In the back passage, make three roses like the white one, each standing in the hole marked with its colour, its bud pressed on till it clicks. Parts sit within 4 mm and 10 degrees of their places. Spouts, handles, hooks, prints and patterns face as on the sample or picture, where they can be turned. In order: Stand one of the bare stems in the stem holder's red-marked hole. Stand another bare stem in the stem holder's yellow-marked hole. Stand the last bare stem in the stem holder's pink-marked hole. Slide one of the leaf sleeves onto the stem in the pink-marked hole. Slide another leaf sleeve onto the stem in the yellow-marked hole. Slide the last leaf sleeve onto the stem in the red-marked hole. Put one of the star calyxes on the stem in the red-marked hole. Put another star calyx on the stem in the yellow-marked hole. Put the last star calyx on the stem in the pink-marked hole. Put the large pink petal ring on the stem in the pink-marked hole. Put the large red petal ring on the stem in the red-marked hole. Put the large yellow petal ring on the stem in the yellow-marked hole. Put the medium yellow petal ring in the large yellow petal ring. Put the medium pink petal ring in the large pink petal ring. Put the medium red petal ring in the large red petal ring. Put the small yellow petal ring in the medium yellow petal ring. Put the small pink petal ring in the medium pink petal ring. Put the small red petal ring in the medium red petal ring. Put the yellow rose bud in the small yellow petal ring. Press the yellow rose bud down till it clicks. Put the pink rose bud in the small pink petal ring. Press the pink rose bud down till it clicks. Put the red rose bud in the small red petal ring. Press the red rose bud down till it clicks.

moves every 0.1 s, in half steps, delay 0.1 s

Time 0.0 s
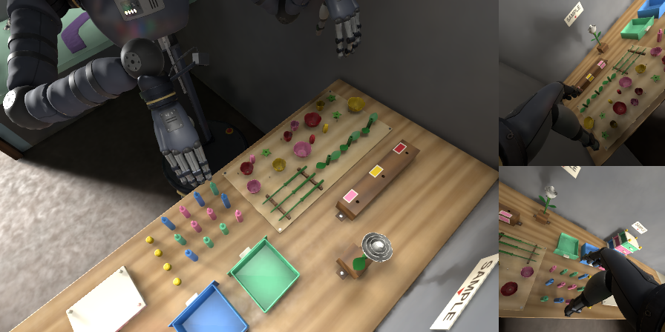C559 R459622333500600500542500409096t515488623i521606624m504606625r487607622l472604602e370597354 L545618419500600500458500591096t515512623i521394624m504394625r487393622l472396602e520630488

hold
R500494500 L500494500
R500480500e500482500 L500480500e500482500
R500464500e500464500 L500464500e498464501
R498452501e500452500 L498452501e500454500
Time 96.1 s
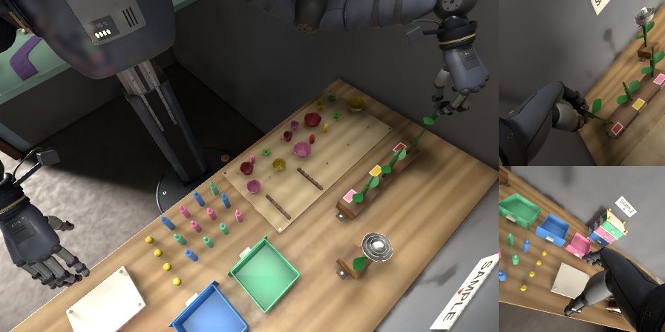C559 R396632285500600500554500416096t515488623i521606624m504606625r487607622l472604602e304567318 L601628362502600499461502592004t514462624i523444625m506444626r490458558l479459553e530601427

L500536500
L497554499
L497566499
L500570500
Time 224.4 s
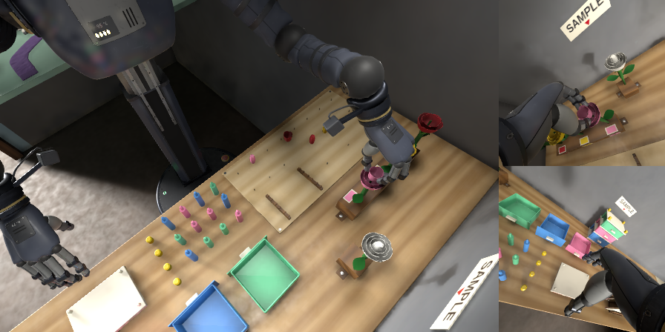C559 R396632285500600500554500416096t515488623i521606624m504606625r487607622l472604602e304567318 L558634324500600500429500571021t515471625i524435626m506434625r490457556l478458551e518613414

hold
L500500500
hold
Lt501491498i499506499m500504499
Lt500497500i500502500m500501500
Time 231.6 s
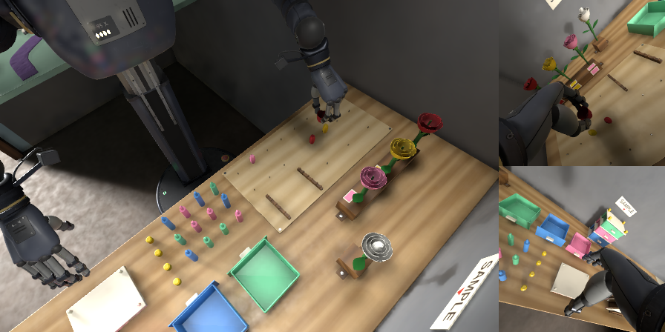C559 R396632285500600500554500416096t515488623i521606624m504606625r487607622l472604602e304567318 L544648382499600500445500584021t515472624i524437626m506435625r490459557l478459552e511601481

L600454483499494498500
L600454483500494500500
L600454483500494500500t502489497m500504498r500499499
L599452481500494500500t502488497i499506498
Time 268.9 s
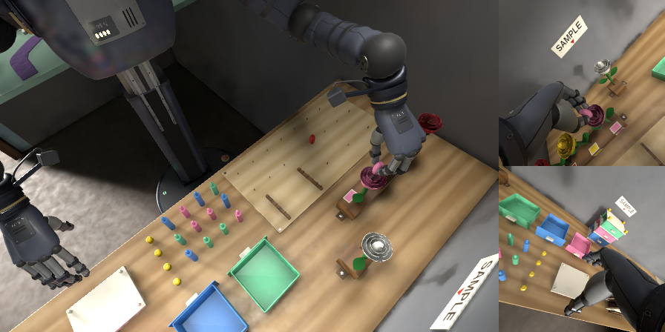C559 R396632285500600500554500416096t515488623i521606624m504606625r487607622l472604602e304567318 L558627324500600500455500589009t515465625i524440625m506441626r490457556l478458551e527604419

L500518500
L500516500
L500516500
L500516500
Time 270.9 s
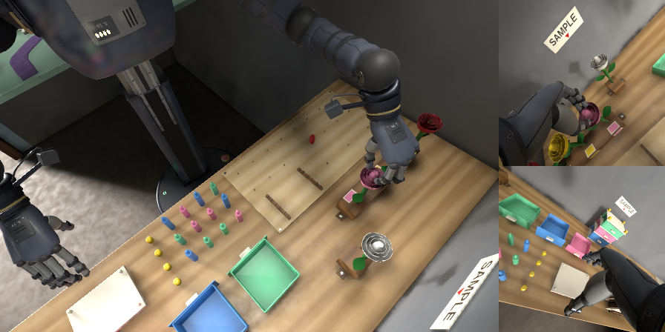C559 R396632285500600500554500416096t515488623i521606624m504606625r487607622l472604602e304567318 L558634324500600500455500589022t514472625i524435626m506435626r490459561l478460556e526606420

L500490500r500502504l500500502
L500480500
L503474497r500500502
L505478491498500501500r500499501l500500501
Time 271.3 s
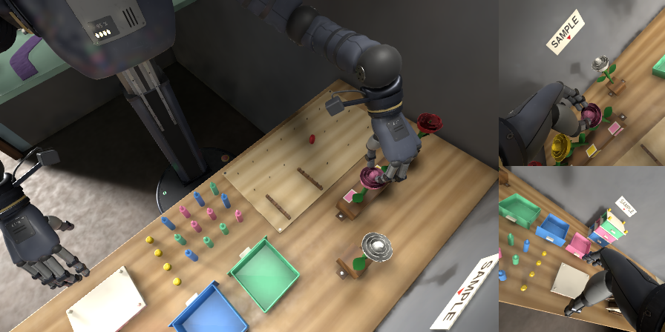C559 R396632285500600500554500416096t515488623i521606624m504606625r487607622l472604602e304567318 L558631324500600500455500589022t515472624i524435626m506435626r490461565l478460558e526605420

L505486487r500499501
L504494489
L502498495
Ll501501501
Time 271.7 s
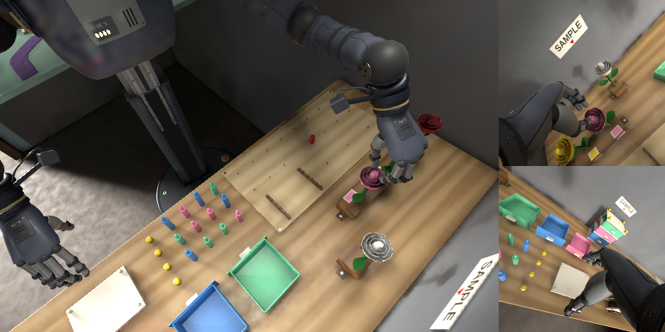C559 R396632285500600500554500416096t515488623i521606624m504606625r487607622l472604602e304567318 L559629322500600499455500589022t515472624i524435626m506435626r490460566l478460559e526604417

hold
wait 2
L504504489
L507508481502500499500
L505512487
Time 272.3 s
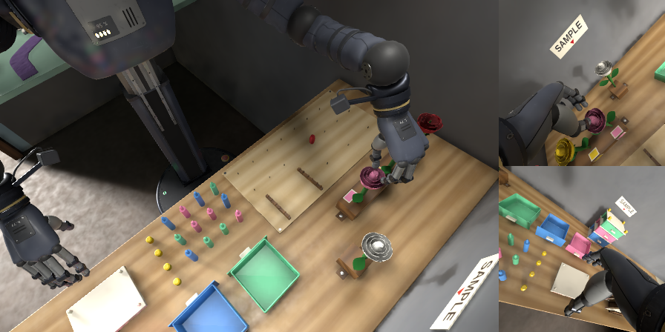C559 R396631285500600500554500416096t515488623i521606624m504606625r487607622l472604602e304567318 L560629321500600499455500589022t515472624i524435626m506435626r490460566l479461560e526603415

L502516495
L501514502
L500512504
L501516506t500501501
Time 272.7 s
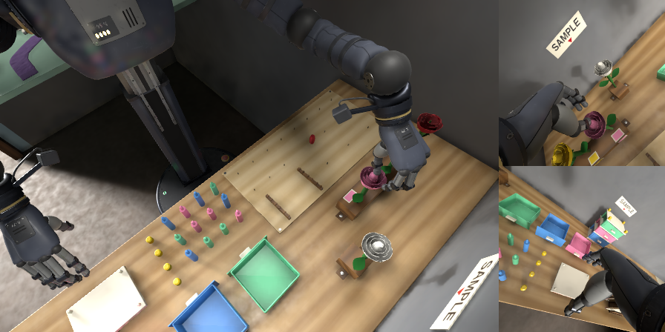C559 R396632285500600500554500416096t515488623i521606624m504606625r487607622l472604602e304567318 L560631320500600500455500589021t515471624i524435626m506435626r490460566l479461560e526604415

L502522504
L501526502
L501532502
Lt499506502
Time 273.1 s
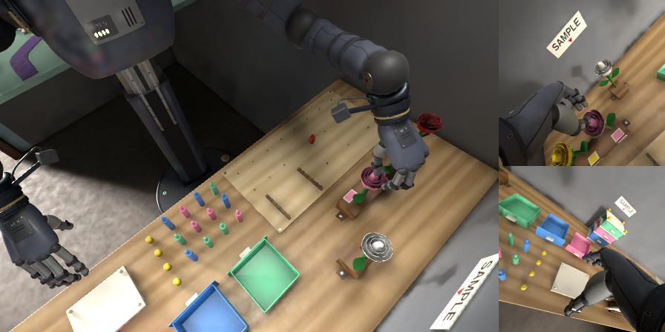C559 R395631285500600500554500416096t515488623i521606624m504606625r487607622l472604602e304567318 L560632320500600499455501589018t516468623i524435626m506435626r490460566l479461560e525604415

L503532503t498508502
Lt497509502
Lt497510503
Lt497511503
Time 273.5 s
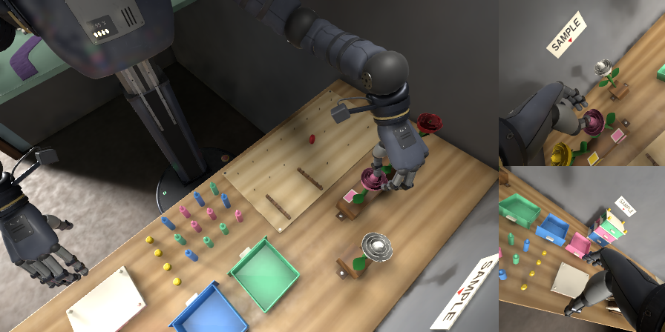C559 R395631285500600500554500416096t515488623i521606624m504606625r487607622l472604602e304567318 L560632320500600499455501589017t516467623i524435626m506435626r490460566l479461560e525604415

Lt497511503
L502524504t497511502
L503516501t497510502
L504504500
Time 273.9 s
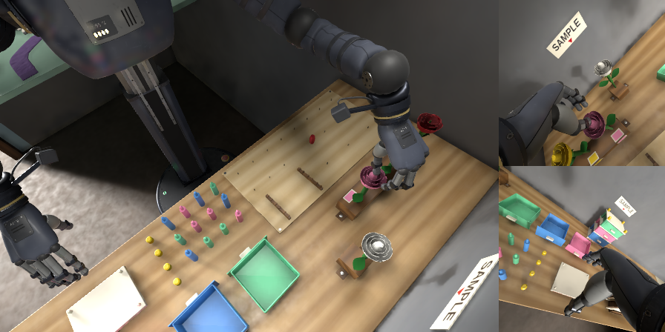C559 R395631285500600500554500416096t515488623i521606624m504606625r487607622l472604602e304567318 L560631320500600500455500589023t515473625i524435626m506435626r490460566l479461560e526604415

L503492501t499504500
L495488513t500500499
L487488525t501496499
L487494525t502494499
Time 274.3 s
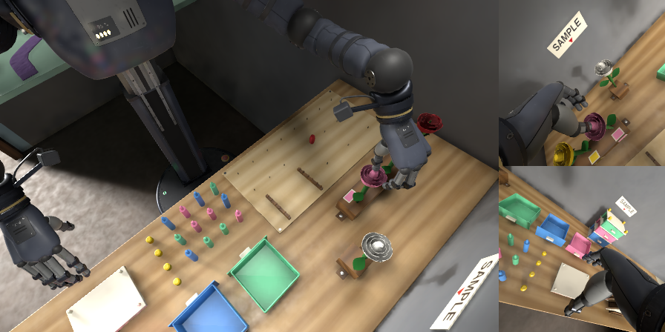C559 R396632285500600500554500416096t515488623i521606624m504606625r487607622l472604602e304567318 L559630321500600500455500589028t513478625i524435626m506435626r490460566l479461560e526604417

L492498517t502494499
L497502508
hold
hold
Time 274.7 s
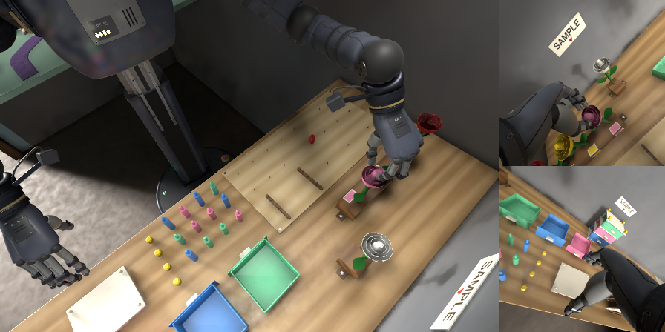C559 R396631285500600500554500416096t515488623i521606624m504606625r487607622l472604602e304567318 L558630325500600500455500589022t515472624i524435626m506435626r490460566l479461560e526605420

hold
hold
L503508501
L505520502498500501500
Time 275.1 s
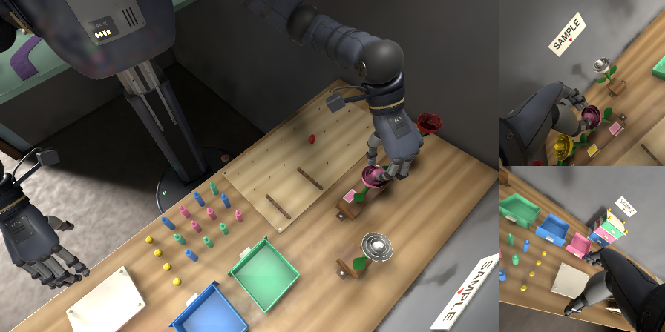C559 R396631285500600500554500416096t515488623i521606624m504606625r487607622l472604602e304567318 L558630324500600500455500589022t515472624i524435626m506435626r490460566l479461560e526604420

L505524502
L503520501
L500510500
hold
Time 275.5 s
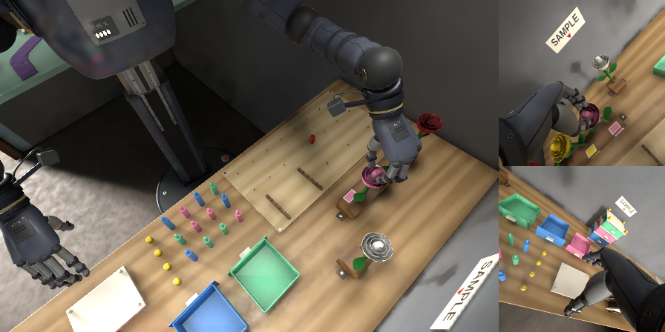C559 R396631285500600500554500416096t515488623i521606624m504606625r487607622l472604602e304567318 L559634325500600499455500589022t515472624i524435626m506435626r490460566l479461560e525606421

hold
Lt500496500i500506499m500505499
L501500502m500506499
Lt500496500i500506500m500506500
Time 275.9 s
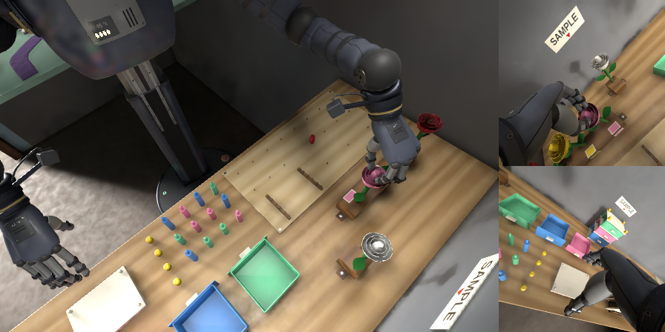C559 R396632285500600500554500416096t515488623i521606624m504606625r487607622l472604602e304567318 L559634325500600499455500589015t515469624i524439625m506438625r490460566l479461560e525606421

Lt500496500i500504500m500505500
Lt500496500i500504500m500505500
Lt500496500i500505500m500505500
Lt500501500i500505500m501500500
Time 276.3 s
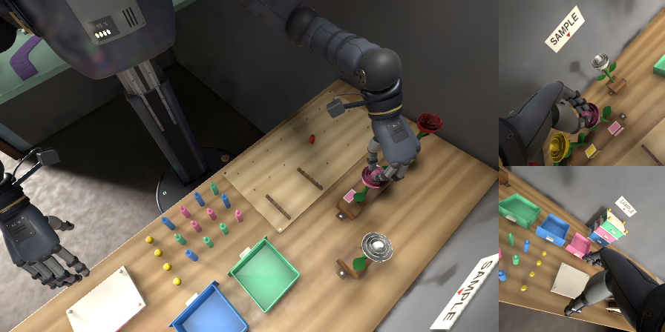C559 R396632285500600500554500416096t515488623i521606624m504606625r487607622l472604602e304567318 L559634325500600499455500589007t515466625i524444625m506443626r490460566l479461560e525606421

Li500505500
Lt500495498i499501499m500503498
Lt501491498r500500498l500500498
Lt501492498r500500497
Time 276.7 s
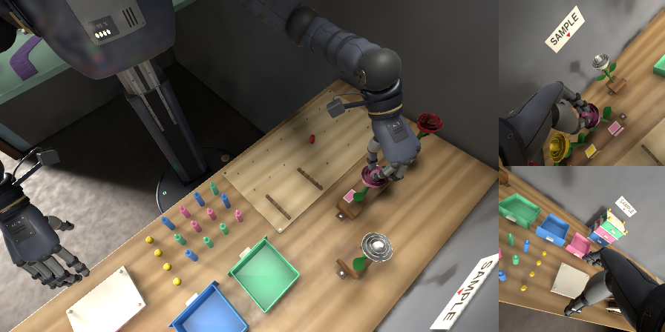C559 R396632285500600500554500416096t515488623i521606624m504606625r487607622l472604602e304567318 L559634325500600499455500589006t515466624i523446625m507443625r490460565l479461559e525606421

L497496499t501494499l500500497
L497492499t500495499r500500497
L495490498r500499498l500499498
L495490498
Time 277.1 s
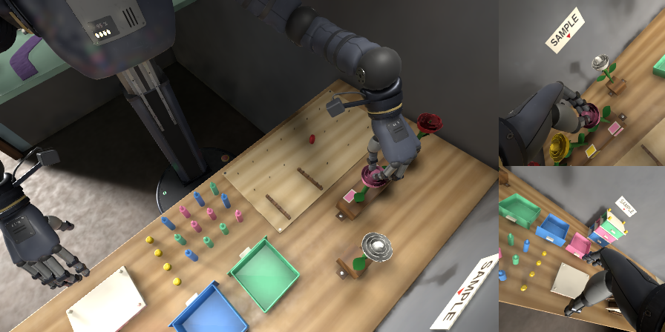C559 R396632285500600500554500416096t515488623i521606624m504606625r487607622l472604602e304567318 L558633325500600499455500589006t515465624i523445625m506443626r490460562l479461556e526606420

hold
L497498499
hold
L500500500
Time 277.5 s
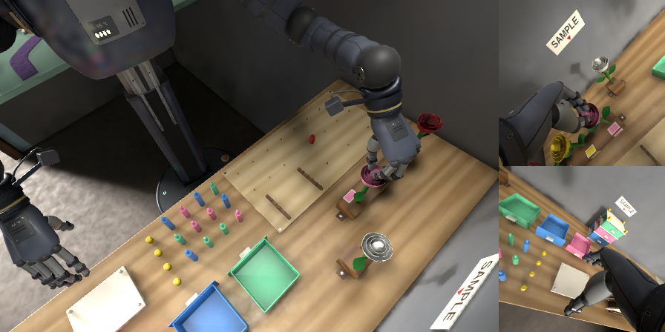C559 R396632285500600500554500416096t515488623i521606624m504606625r487607622l472604602e304567318 L558632324500600499455500589006t515466625i523445625m506443626r490459561l478460556e526606420

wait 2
L500502500500504500500
L500504500500510500500
L501506502500512500500
L501506502500512500500
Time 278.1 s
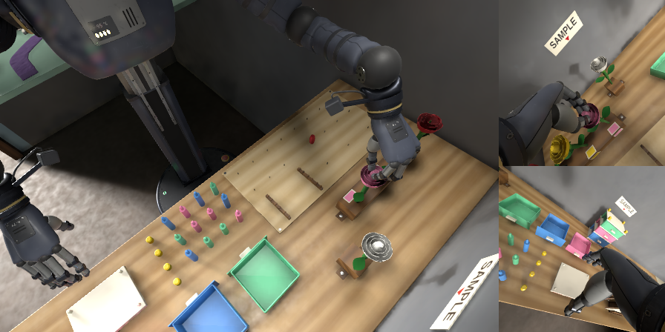C559 R396632285500600500554500416096t515488623i521606624m504606625r487607622l472604602e304567318 L558633324500600499459500591006t515465625i523445625m506443626r490459561l478460556e526605420

L501506502500508500500t498495499m500504499r500500499l500500499
L500504500500504500500
hold
L498502501
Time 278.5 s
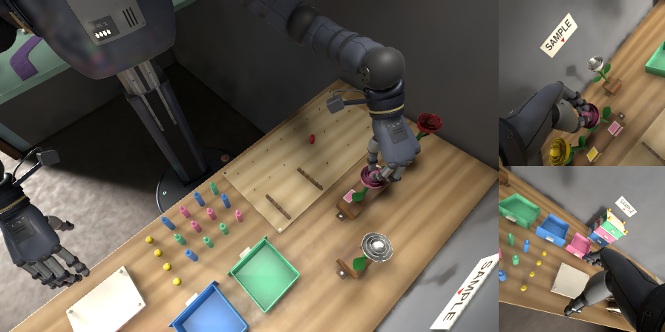C559 R396632285500600500554500416096t515488623i521606624m504606625r487607622l472604602e304567318 L558634324500600499464500593006t514466625i523446625m507443626r490459561l478460555e526605421

hold
hold
Lt500495498m499505497
hold
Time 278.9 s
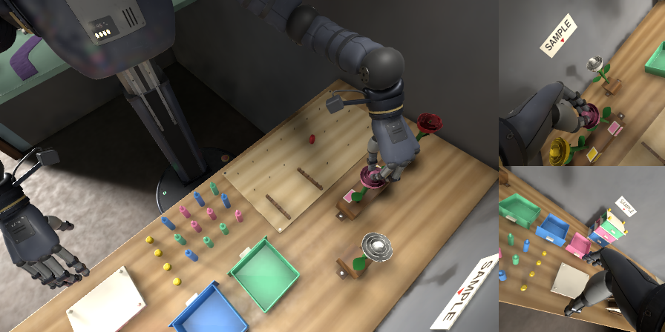C559 R396632285500600500554500416096t515488623i521606624m504606625r487607622l472604602e304567318 L558634324500600499464501593006t514466625i523446625m506443626r490459560l478460555e526605421

L500502500t500496499m500504498
Lt500498500m500501500
Lt500501500i500499500m501499501
Lt500502500i500497500m500497500
Lt500504500i500496500m500496500
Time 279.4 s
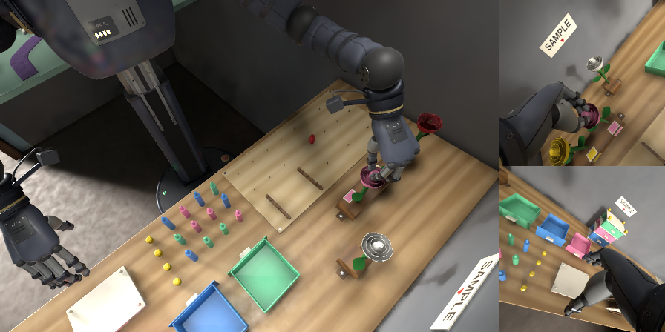C559 R396632285500600500554500416096t515488623i521606624m504606625r487607622l472604602e304567318 L558634324500600499464500593008t514467625i523445625m507442626r490459560l478460555e526605421

Lt500504500i500495500m500495500
Lt500505500i500492500m500493500r500500502l500500502
L500500500t501503500m500495500r500501504l501501503
Li500495501r500501504l501501504
